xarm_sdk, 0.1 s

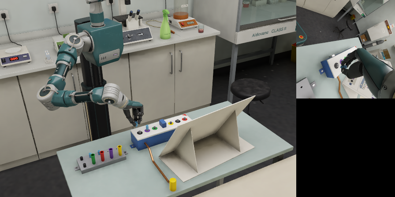R 535 -125 135, 26 8 -96, -29 96 1, 5, tips 15 36 124, 24 56 126, 6 57 125, -10 42 56, -22 41 51. Base. Camera 1572 -827 968, -70 52 -49, 62 79 -4
arm.set_servo_cartesian([535.1, -125.4, 135.3, 179.6, 15.7, -163.2])
arm.set_gripper_position(42)
arm.move_thumb(14.8, 36.3, 124.0)
arm.move_index(23.8, 55.5, 125.7)
arm.move_middle(6.1, 56.6, 125.1)
arm.move_ring(-10.3, 41.8, 56.3)
arm.move_little(-21.8, 41.2, 51.4)
base.move(0.0, 0.0, 0.0)

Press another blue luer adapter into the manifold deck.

arm.set_servo_cartesian([548.1, -71.8, 135.2, 178.8, 13.9, -153.0])
arm.set_gripper_position(0)
arm.move_thumb(15.9, 47.1, 121.0)
arm.move_index(22.2, 48.8, 123.3)
arm.move_middle(5.9, 51.9, 123.0)
arm.move_ring(-10.2, 43.6, 55.5)
arm.move_little(-21.5, 41.6, 51.1)
base.move(0.0, 0.1, 0.0)
